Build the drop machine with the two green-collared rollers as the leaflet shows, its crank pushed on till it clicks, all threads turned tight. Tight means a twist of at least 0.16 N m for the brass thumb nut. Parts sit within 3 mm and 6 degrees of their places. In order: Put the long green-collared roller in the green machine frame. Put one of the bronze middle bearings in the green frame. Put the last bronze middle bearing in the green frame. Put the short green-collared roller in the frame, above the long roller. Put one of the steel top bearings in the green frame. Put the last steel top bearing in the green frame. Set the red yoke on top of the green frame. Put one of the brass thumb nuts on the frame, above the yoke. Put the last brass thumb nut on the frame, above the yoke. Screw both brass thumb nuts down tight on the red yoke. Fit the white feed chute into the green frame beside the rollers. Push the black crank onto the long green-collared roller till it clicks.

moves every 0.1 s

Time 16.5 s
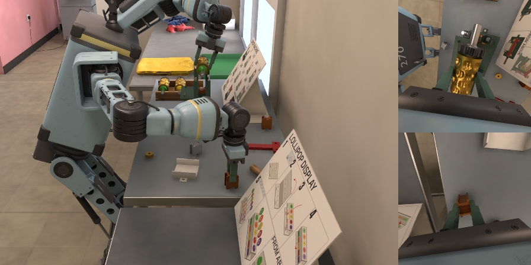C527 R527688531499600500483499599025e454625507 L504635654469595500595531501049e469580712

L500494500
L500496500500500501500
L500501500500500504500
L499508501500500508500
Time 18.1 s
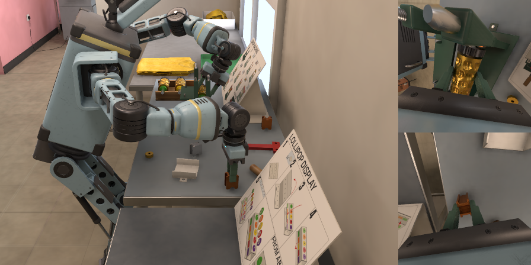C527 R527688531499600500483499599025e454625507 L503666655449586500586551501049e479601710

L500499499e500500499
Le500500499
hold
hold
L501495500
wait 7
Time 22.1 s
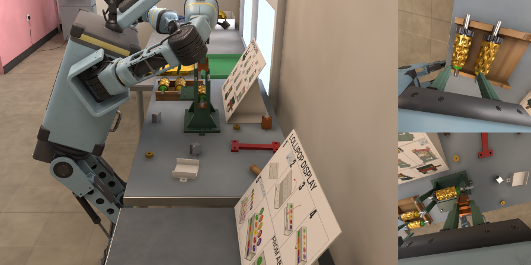C527 R505624636500600499498500400025e493588562 L464667731480598499598520500061e421605786

L481517521501500498500
L490511511
L496506505
hold
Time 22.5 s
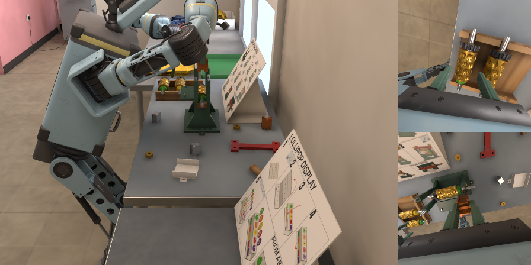C527 R504625637500600500500500400025e493588563 L458673737482598500598518500061e411612790

L500500500500500500500
hold
R500501500 L500501500
R499509499 L500508500
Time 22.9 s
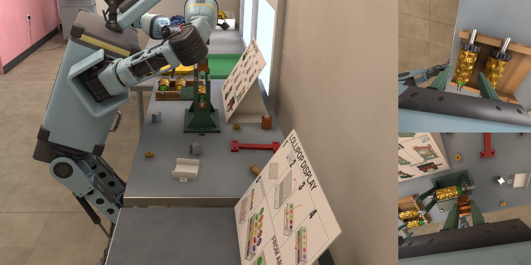C527 R504626637500600500500500400025e493588563 L458674737482598500598518500061e411613790

R498518499501500499500 L499516499
R498520499 L497523499
R499520498 L496527500
R499522499 L496524500
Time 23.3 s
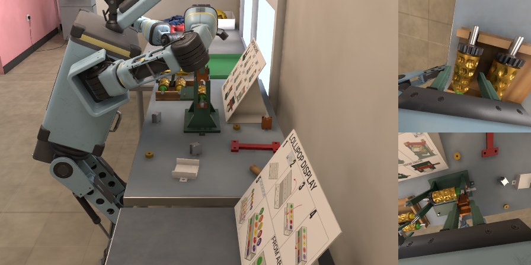C527 R504635636501600501500501400025e494592560 L457684737482598500598518500061e412616790

R500525500 L497516500500500500479
R501530501e504511499 L498509500
R500533500e504513498 L499504500
R500531500e504514498
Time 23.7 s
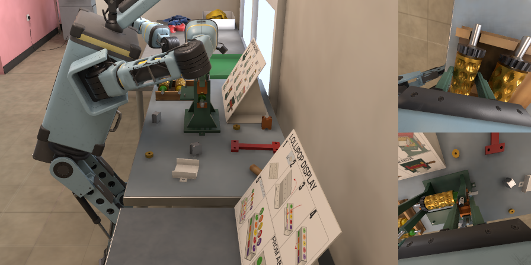C527 R503649636501600501500501400025e496598559 L456687737482598500598518500049e412617790

R501528500e504513500
R501518501
R501511501
hold
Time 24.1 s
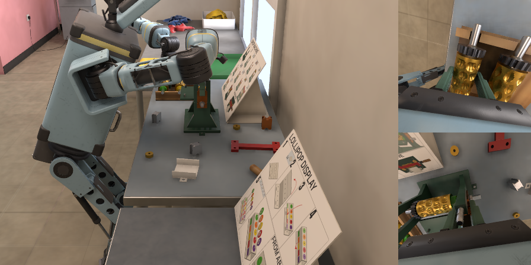C527 R503657636501600501500501400025e497602559 L456687737483598500598517500049e412617790

L499503500500500500500
hold
hold
R501501500500500500510
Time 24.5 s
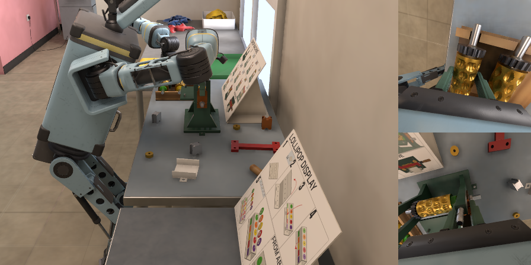C527 R503657636501600501500501400026e497602559 L456687737483599500599517500049e412617790

R501500500500500500509
hold
R499497501
R499490501
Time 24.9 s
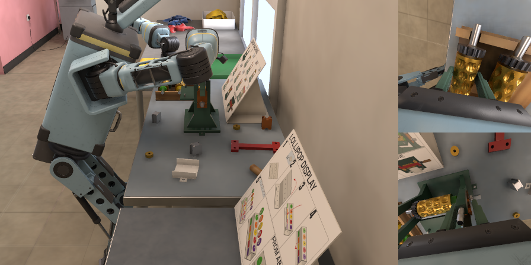C527 R503656636501600501500501400034e497602559 L456687737483599500599517500049e412617790

R501482501
R504475502
R509473502500500500508
R520477500
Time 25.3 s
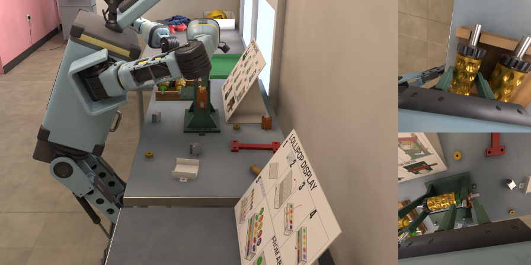C527 R507645637501600501500501400042e496598560 L456687737483599500599517500049e412617790

R531484496e499494503
R539494491501501500500
R543504486501502500500
R545514485501502501500
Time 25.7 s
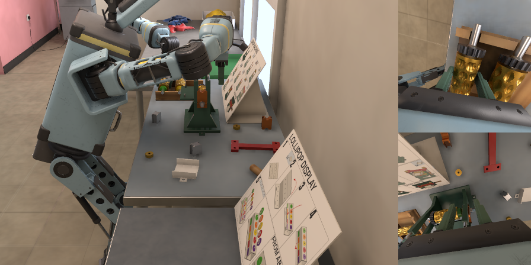C527 R524644633501600502498502400042e497599560 L456687737483599500599517500049e412616790

R546518487502502500500
R546522491503502499500
R545525494503502499500
R544527499502502500500e508513518
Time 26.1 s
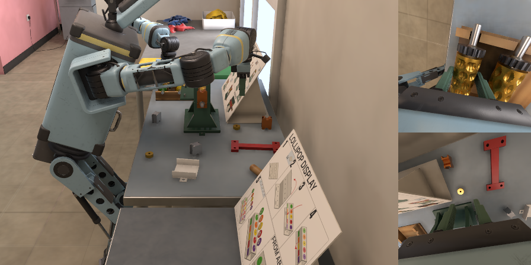C527 R544654630500600506495506400042e499606563 L456687737483599500599517500049e412616790

R544528504502502500500
R543528509502502499500
R541528511502502499500
R535524513
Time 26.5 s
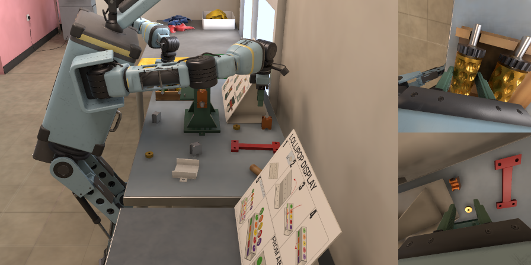C527 R563667633500600508492508401042e503613577 L456687737483599500599517500049e412617790

R528520514
R523517513
R517515510
R510512507
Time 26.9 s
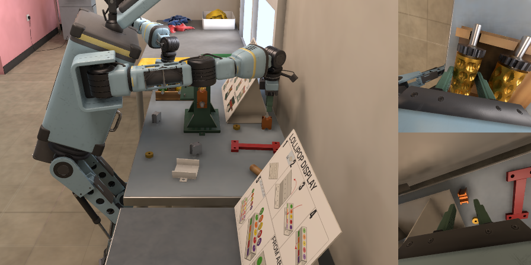C527 R571674638500600508492508401042e503619595 L456687737483599500599517500049e412617790

R505506504
R501502502
R500501501501500500500
hold
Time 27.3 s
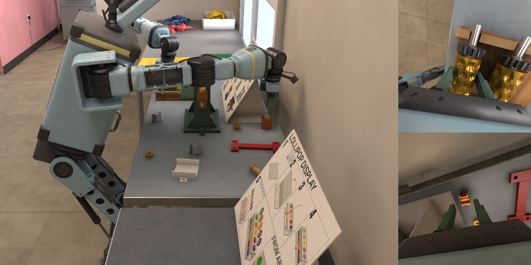C527 R572675638501600509492509401042e503620598 L456687737483599501599517500049e412617790

R500500501
hold
hold
R501500501
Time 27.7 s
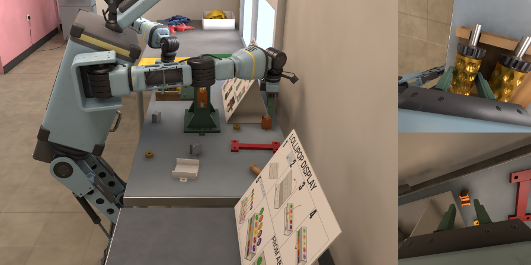C527 R572675638501600509492509401042e503620598 L456687737483599501599517500049e412617790

hold
R500500501
hold
hold
R499506500
